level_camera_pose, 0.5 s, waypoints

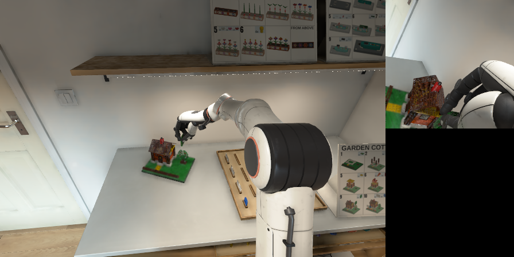R -41 515 696, -21 97 10, -75 -22 62, 0, tips 24 71 172, 32 88 176, 8 45 143, -13 47 96, -28 49 86. Base. Camera 705, 0 54 84, 100 0 0
R490629424479597510425478562000t500500500i500500500m500500500r500500500l500500500 B500500500

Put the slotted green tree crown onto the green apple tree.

R490637424479597510425478562000t491513493i499490497m500495493l501500500
